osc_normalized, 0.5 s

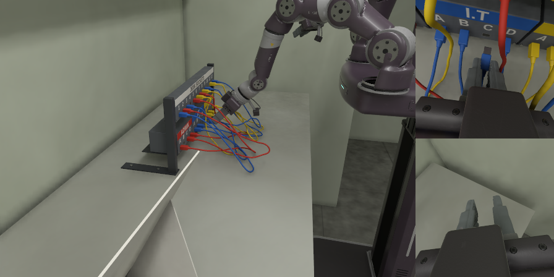R 317 -525 354, 55 -65 -52, -76 -65 0, 27. L 586 24 95, 69 1 -73, 1 -100 0, 14. Base. Camera 285 1197 563, 25 -88 -41, -96 -27 -1

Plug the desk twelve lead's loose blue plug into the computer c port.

[0.003, -0.002, -0.001, 0.000, 0.000, 0.000, 0.43, 0.122, 0.030, -0.024, -0.004, -0.003, 0.000, 0.99, 0.000, 0.000, 0.000]
